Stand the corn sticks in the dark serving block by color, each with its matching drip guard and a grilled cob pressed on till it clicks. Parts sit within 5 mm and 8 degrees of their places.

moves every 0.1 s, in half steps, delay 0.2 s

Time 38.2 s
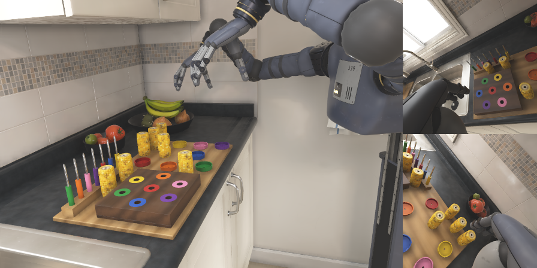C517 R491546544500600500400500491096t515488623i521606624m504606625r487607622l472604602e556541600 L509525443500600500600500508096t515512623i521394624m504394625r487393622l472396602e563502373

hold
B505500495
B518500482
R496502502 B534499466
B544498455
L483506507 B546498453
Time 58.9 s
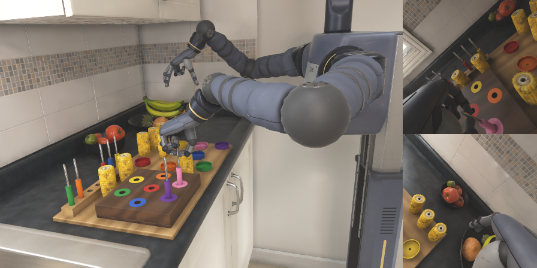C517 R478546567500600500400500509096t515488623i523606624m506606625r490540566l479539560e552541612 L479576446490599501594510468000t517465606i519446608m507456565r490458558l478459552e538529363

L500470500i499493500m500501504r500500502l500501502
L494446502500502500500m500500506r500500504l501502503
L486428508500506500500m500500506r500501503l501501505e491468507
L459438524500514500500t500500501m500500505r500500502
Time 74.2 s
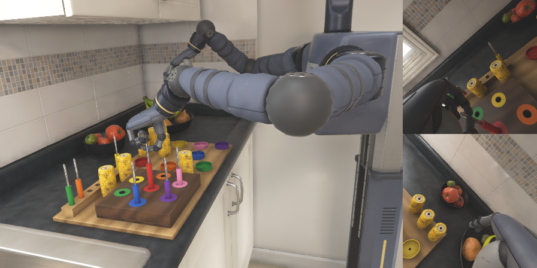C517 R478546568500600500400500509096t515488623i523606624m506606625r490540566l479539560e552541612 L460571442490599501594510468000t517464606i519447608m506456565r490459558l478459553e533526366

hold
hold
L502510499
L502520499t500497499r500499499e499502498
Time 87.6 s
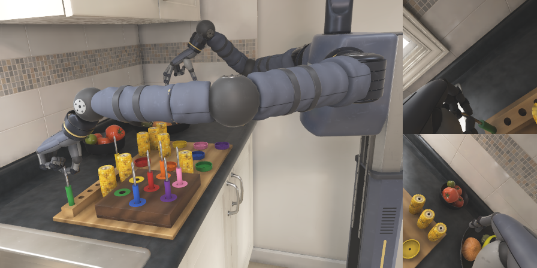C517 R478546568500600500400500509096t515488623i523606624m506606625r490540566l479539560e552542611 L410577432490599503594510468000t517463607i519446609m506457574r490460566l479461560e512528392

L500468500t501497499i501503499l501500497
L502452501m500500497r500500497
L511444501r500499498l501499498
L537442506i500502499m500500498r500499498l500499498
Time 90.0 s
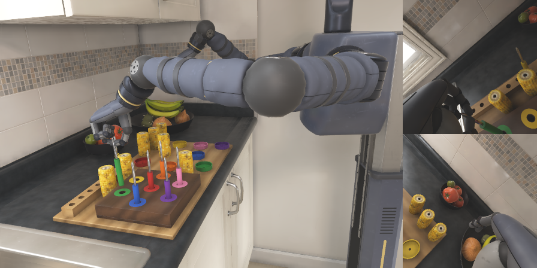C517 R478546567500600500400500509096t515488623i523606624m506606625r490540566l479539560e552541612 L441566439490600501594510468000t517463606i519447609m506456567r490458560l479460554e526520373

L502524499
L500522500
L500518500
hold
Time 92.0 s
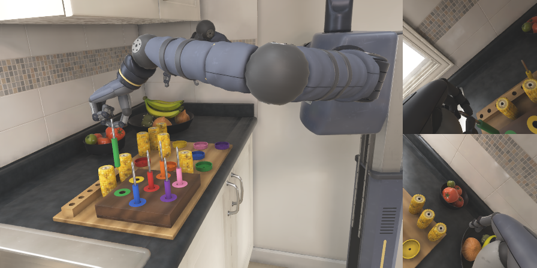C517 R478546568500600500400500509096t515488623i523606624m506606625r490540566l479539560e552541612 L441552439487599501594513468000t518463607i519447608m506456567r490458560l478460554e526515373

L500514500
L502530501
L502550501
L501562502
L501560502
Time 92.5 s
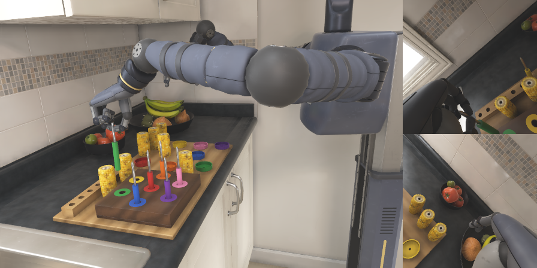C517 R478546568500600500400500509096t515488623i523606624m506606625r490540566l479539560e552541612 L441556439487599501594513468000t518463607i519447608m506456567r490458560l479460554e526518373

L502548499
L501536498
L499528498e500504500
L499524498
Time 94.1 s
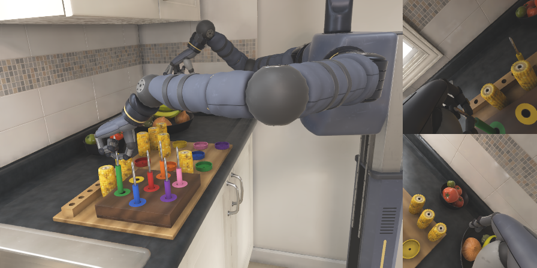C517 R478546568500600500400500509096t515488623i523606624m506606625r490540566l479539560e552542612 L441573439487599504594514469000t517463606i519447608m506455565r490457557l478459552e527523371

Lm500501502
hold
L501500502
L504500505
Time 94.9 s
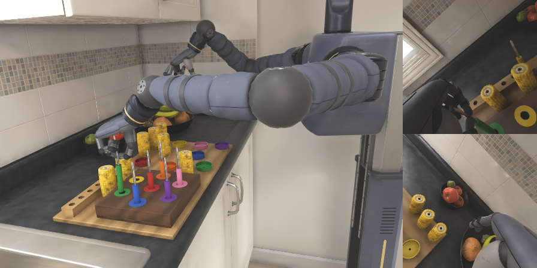C517 R478546567500600500400500509096t515488623i523606624m506606625r490540566l479539560e552541611 L442572439487599505594514469000t517463607i519446608m506457567r490458560l479460554e527523371

hold
L502504501
L502510501
L500512500
L500512500
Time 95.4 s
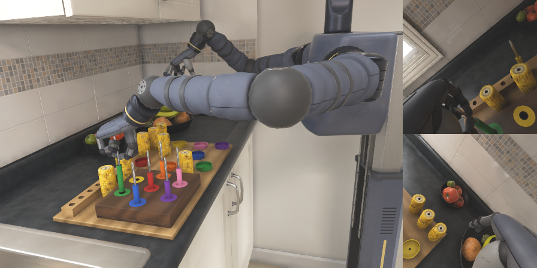C517 R478546568500600500400500509096t515488623i523606624m506606625r490540566l479539560e552541611 L442573440487599505594514469000t517463607i519446608m506457567r490458560l479460554e527524371

hold
hold
hold
L499508498
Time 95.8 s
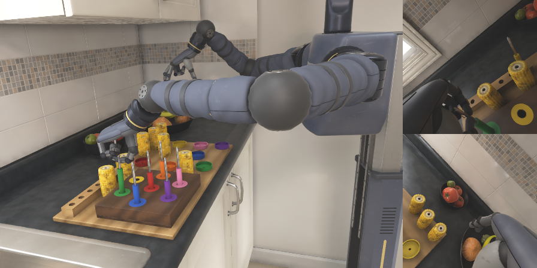C517 R478546568500600500400500509096t515488623i523606624m506606625r490540566l479539560e552541611 L442575440487599505594514469000t517463607i519446608m506457567r490458560l479460554e527525371

L499516496
L496520495
L496518495t501498499i501502499r500500501
L499514498t500499500i500501500r500500501
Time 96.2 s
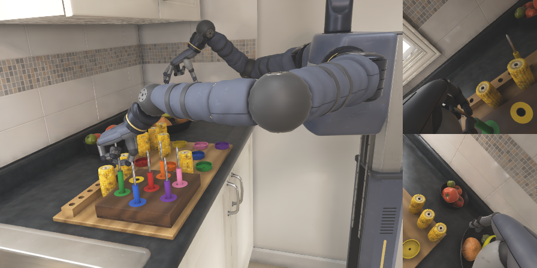C517 R478546568500600500400500509096t515488623i523606624m506606625r490540566l479539560e552541611 L442578439487599505594514469000t517463607i519446608m506457567r490458560l479460554e527526371

L500508500t500501500i500499500r500500499
L500502500t499502500i499498500r500500499
L500498500t500504500i500496500
L500484500t500505501i499495500
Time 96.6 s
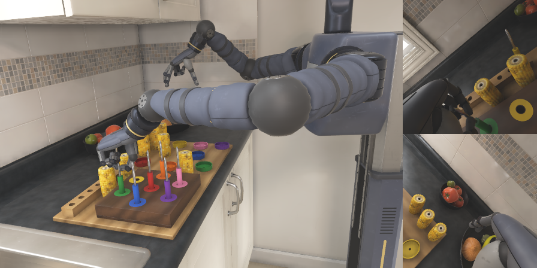C517 R478546568500600500400500509096t515488623i523606624m506606625r490540566l479539560e552541611 L442580439487599505594514469000t517464607i519445609m506456568r490459560l479460554e527527371

L500466500t500505501i499493500m500500502r500500502l500500502
L499444504t500502499i499495499m500501503r500502503l500501503e499472502
L497430518t500500499m500501504r500502503l500502503
L487438548m500501503r500501503l500501503
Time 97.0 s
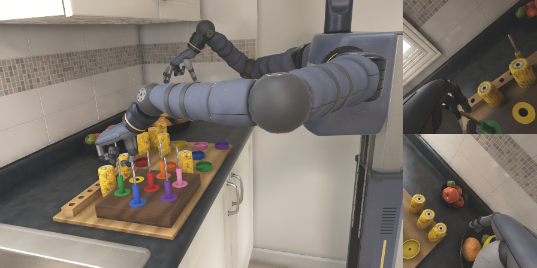C517 R478546567500600500400500509096t515488623i523606624m506606625r490540566l479539560e552541611 L441575439487599505594514469006t517469607i518439608m506457569r490459561l479460555e527526371

L478460575499500498500m500500502
L472484591499500496500m500499502r500500502
L471502596497500497500r500500502l501500501e444488580
L472508598m500499502e447492586
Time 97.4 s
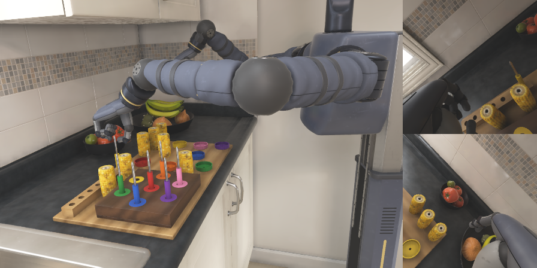C517 R478545567500600500400500509096t515488623i523606624m506606625r490540566l479539560e552541612 L438564451488599505594513469006t517469606i518437608m506458572r490460564l478461559e521520378

L473506595498500499500e456496585
L476508590e460502586
L477508581e470502577
L482506561500500500500
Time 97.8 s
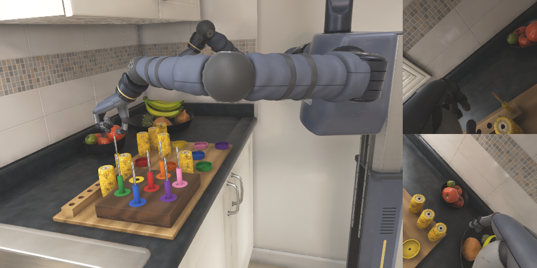C517 R478546568500600500400500509096t515488623i523606624m506606625r490540566l479539560e552541612 L431565475490599503594510468007t517469606i518437608m506457574r490460566l479461559e508518401

L488502539
L495500518
hold
hold
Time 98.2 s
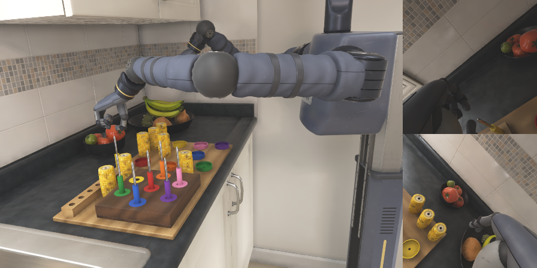C517 R478546568500600500400500509096t515488623i523606624m506606625r490540566l479539560e552541612 L428566485491600503594510468007t517469606i518437608m506457574r490460566l479461559e505519411

hold
L500512500
L500526500
L499536498
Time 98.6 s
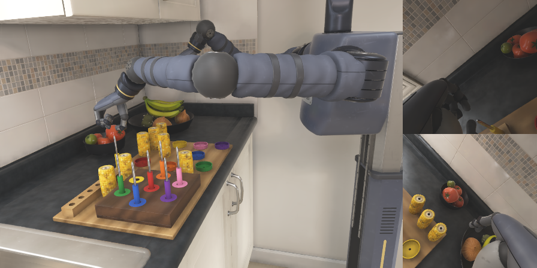C517 R478546567500600500400500509096t515488623i523606624m506606625r490540566l479539560e552541612 L428567485490599503594510468007t517469606i518437608m506457574r490460566l479461559e505519411

L498540499
L500536500
L502528499
L500514500
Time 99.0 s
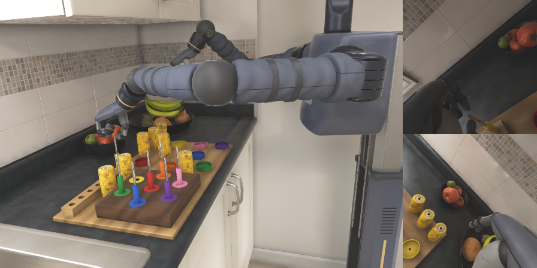C517 R478546567500600500400500509096t515488623i523606624m506606625r490540566l479539560e552541612 L428576484490599503594510468007t517469606i518437608m506457574r490460566l479461559e505524411

hold
hold
Lt500496500i500504500
Lt500495500i500505500
hold
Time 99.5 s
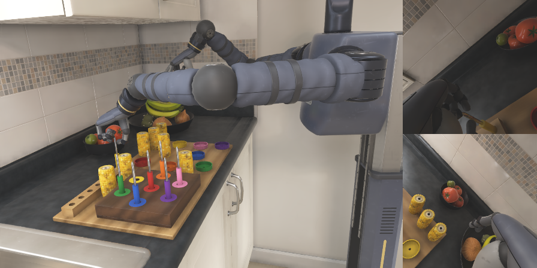C517 R478546568500600500400500509096t515488623i523606624m506606625r490540566l479539560e552541612 L428577484490599503594510468007t517469606i518437608m506457574r490460566l479461559e505525411

Li500505500
Li500505500
Lt500499500i500505500
Lt501498500i501505500
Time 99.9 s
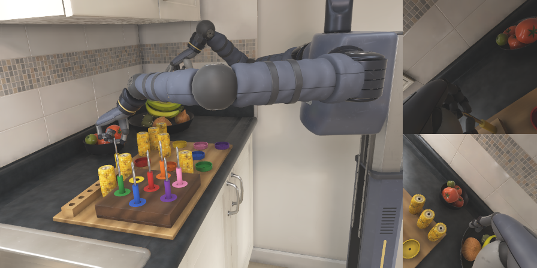C517 R478546568500600500400500509096t515488623i523606624m506606625r490540566l479539560e552541612 L428577485490599503594510468000t517464606i518442608m506457574r490460566l479461559e505525411

Lt500500499i500502499
L502498499t501498498i501502498m500500497r500500498l500499498
L500486500r500500497l500500497
L500472500t501496498i501504498m500500497r500500497
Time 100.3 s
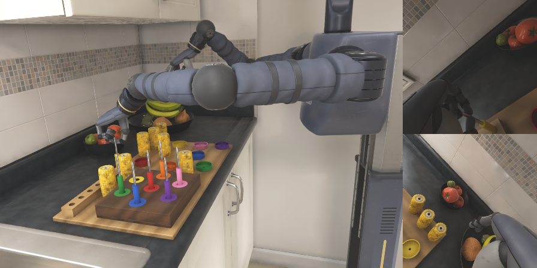C517 R478546568500600500400500509096t515488623i523606624m506606625r490540566l479539560e552541612 L428577485490599503594510468000t517464607i519446609m506457574r490460566l479461559e505525411

L500456500m500500497r500500497l501500497e502474499
L501444498t500496499m500500497r500500497e502468499
L505430495m500500497r500500497l501499498e505464495
L512422484m500500497r500499498l500499498e508464483
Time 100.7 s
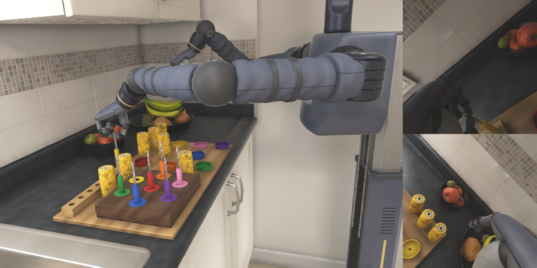C517 R478546568500600500400500509096t515488623i523606624m506606625r490540566l479539560e552541612 L428570484490599503594510468000t518464606i519447608m506456570r490460562l479461556e505520411

L526430461m500500497r500499498e517464458
L541448440
L550466428498500501500m500499498r499499498l500499499
L553480424
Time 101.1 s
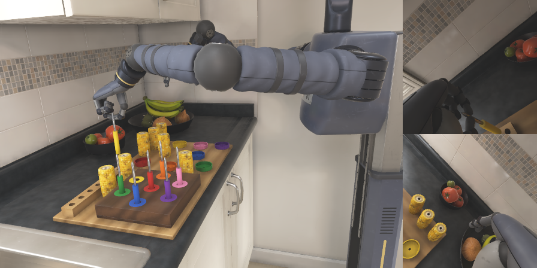C517 R478546568500600500400500509096t515488623i523606624m506606625r490540566l479539560e552541612 L432555479490599503594510468000t517463606i519447608m507456566r491460559l479460553e509513402

L552488427498500499500
L546490435
L534492453498502499500
L520496469
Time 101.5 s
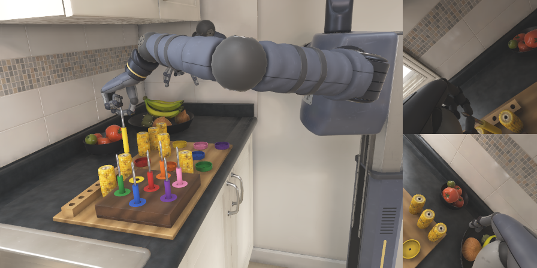C517 R478546567500600500400500509096t515488623i523606624m506606625r490540566l479539560e552541612 L442551464489599502594511468000t517463606i519447608m507455565r490459558l479459553e515512388

L510498485
hold
hold
hold
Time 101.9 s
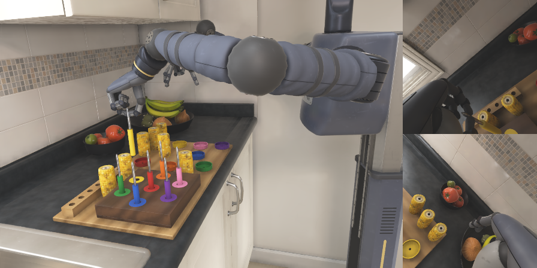C517 R478546567500600500400500509096t515488623i523606624m506606625r490540566l479539560e552541612 L448550456490599501594510467000t517463606i519447608m507455565r490459558l478459553e520512381

L501514502e500498500
L499532502
L499550502
L499564502
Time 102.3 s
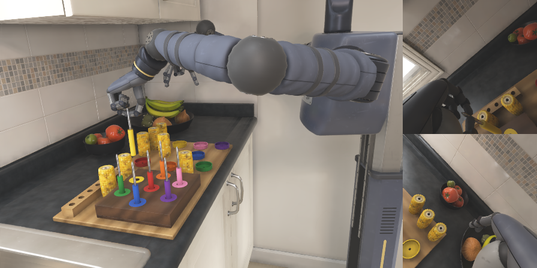C517 R478546568500600500400500509096t515488623i523606624m506606625r490540566l479539560e552541612 L448551457490599501594510468000t517463606i519447608m507455565r490459558l478459553e520512381

L498560501
L500550500
L502538499
L502528499
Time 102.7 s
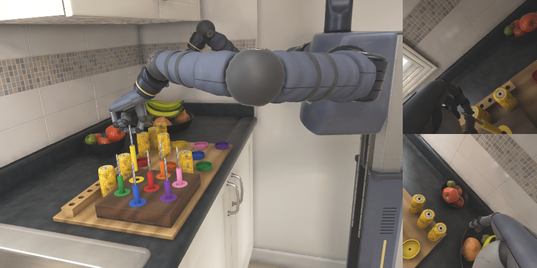C517 R478546568500600500400500509096t515488623i523606624m506606625r490540566l479539560e552541612 L447564457490600501594510468000t517463606i519447608m507455565r490459558l478459553e519519381

L502524499e500502500
L500522500
L500512500
hold
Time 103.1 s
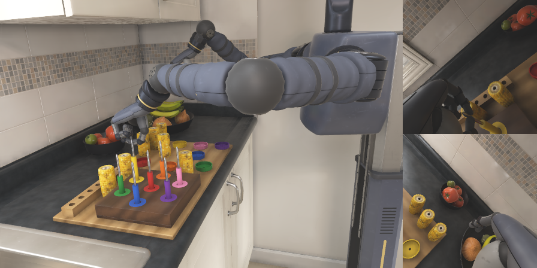C517 R478546568500600500400500509096t515488623i523606624m506606625r490540566l479539560e552541612 L447571457490599501594510468000t517463606i519447608m507455565r490459558l478459553e519520381

hold
hold
hold
R498512492t500508501i500489501m500492500 L499510498
R495528483500498500500t500512501i500485501m500488500 L501520498t501497499r500499500
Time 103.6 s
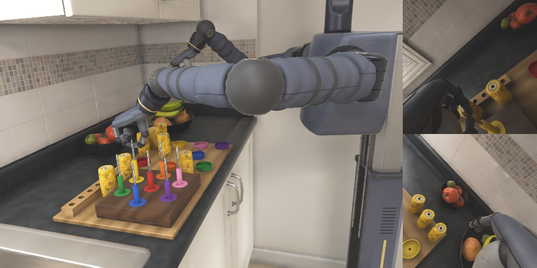C517 R478546568500600500400500509096t515488623i523606624m506606625r490540566l479539560e552541612 L447572457490599501594510467000t517463606i519447608m507455565r490459558l478459553e519521381

R493550467500496500500t500512501i501487500m500488500 L501518498t500499500i500501500
R489566455500494500500t500512500i501490500m500488500 L499510498t500501500i500499500r500501500
R490578449500490500500t500506500i500495500m500490500 Lt500502500i500498500r500501500
R489582447500490500500t500506500i500496500m500495500 L500498500t500504500i500497499
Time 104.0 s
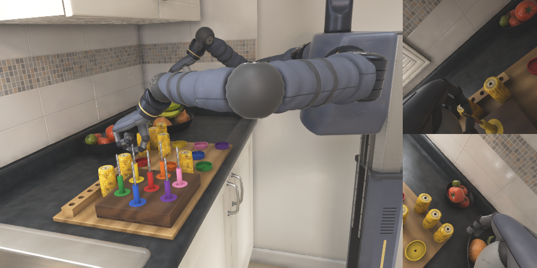C517 R476556561500600500400500506074t515502624i524589625m506592625r490540566l479539560e551546610 L447575457490599501594510467000t517464607i519446609m507455565r490459558l479459553e519522380

R488578449500490500500 L500484500t500505500i500496499
R489570453500492500500t500512500i500494500m500496499r500500498l500500498 L503466497i499493500m500501504r500500503l500501502
R492554465t500503500i500498500m500498500r500500499l500500499 L512448482500498500500t500501500m500501507r500500504
R496536478498498501500t500499500i500501500r500500501l500500501 L521436463i499496500m500501507r500501504l500501505
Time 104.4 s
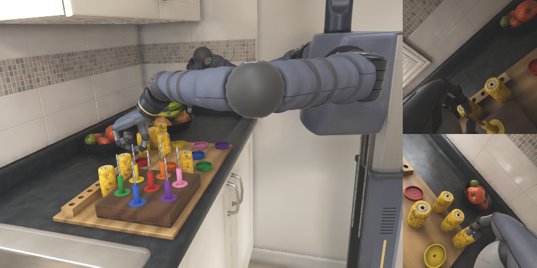C517 R474573550501600500400501499061t515509624i524584625m506586625r490540566l479539559e549554606 L447572456490599501594510468005t517469606i519441608m507456565r490459559l478459553e520521380

R499516490r500500501l500500501 L535440440499500498500m500500505r500501503
L545450425501498496500m500500503r500501503l501501504e560482441
R501498498 L547458418501498496500l500500502
L547460416499498496500r500500502l500500501
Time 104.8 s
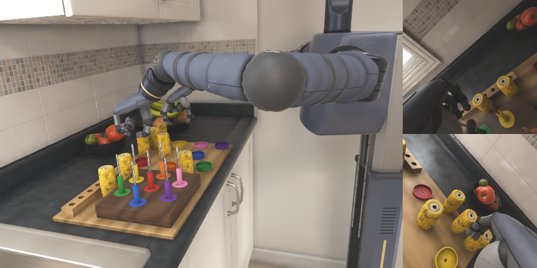C517 R473578547500600499400500498061t515509624i524585625m506585625r490540566l479539560e549556605 L453561447491600501594509468006t517468606i518437608m507457573r490460563l478460558e525518374

L547460416498498494500l500500501
L547458416500498494500r500499501
L547458416500498494500r500499501
L547460418499498496500
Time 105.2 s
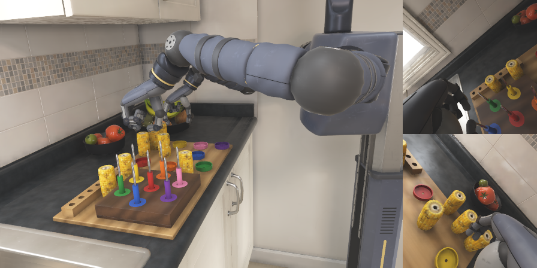C517 R473578547500600499400500498061t515508624i524585625m506585625r490540566l479539560e549556604 L465550426494600501595506471006t517468606i518437608m507457574r490460565l478461560e545517359

L547460418499498496500
L545458417498496494500
L545458417
L545460418499498496500
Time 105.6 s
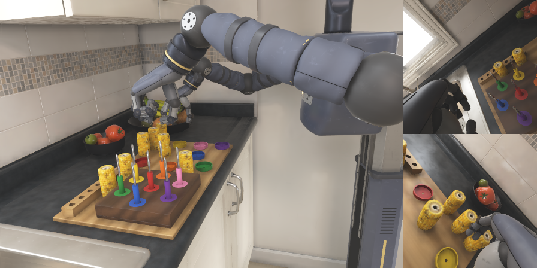C517 R473578547500600499400500498061t515508624i524585625m506585625r490540566l479539560e549556604 L475541407497600500596503472006t517468606i518437608m507457574r490460566l478461560e559520352

L544462421501498496500
L540464428
L530472446499500496500
L519484465
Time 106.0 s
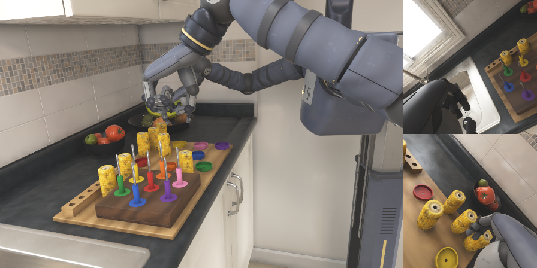C517 R473578547500600499400500498061t515508624i524585625m506585625r490540566l479539560e549556604 L485533390499600501596501474006t517468606i518437608m507457574r490460566l478461560e570523349

L508492485
hold
hold
R501514502
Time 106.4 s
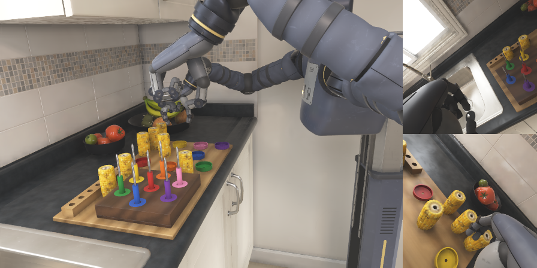C517 R473578547500600499400500498061t515508624i524585625m506585625r490540566l479539560e549556604 L488530385500600500596500473006t517468606i518437608m507457574r490460566l478461560e572524349

R501532502
R500554500e516526498
R500568500502500501500
R500568500
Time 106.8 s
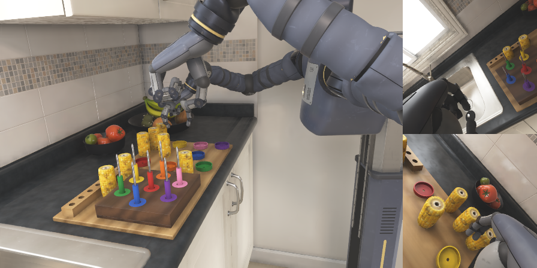C517 R473583547500600500400500498061t515508624i524585625m506585625r490540566l479539560e550557605 L488530385500600500596500474006t517468606i518437608m507457574r490460566l478461560e572524349

R501558502500500500500
R501544502
R500530500
R500516500
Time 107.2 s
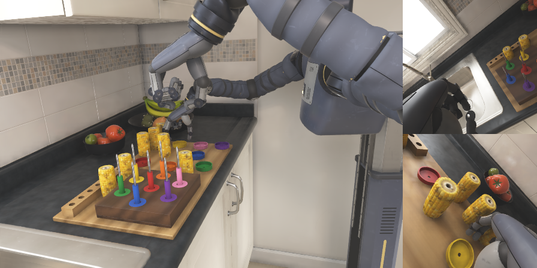C517 R473597547500600500400500498061t515508624i524585625m506585625r490540566l479539560e554564604 L488530385500600500596500474006t517468606i518437608m507457574r490460566l478461560e572523349

hold
R500500500
Rt500504500i500495500m501496500
Rt500505500m501495500
Rt500505500i500495500m500495500
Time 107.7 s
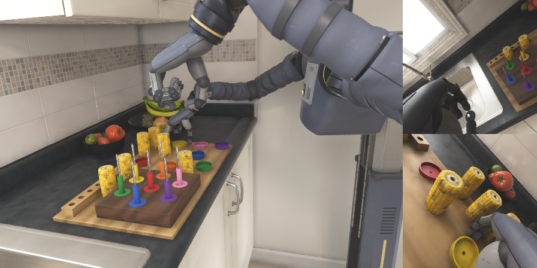C517 R473600547500600500400500498061t515508624i524585625m506585625r490540566l479539560e554564604 L488530385500600500596500474006t517468606i518437608m507457574r490460566l478461560e572523349

Rt500504500i500495500m500495500
Rt500499500i500495500m500495500
Rt500501500i500499500m500499500
Rt500507500i500499500m500499500r500500499l500500499
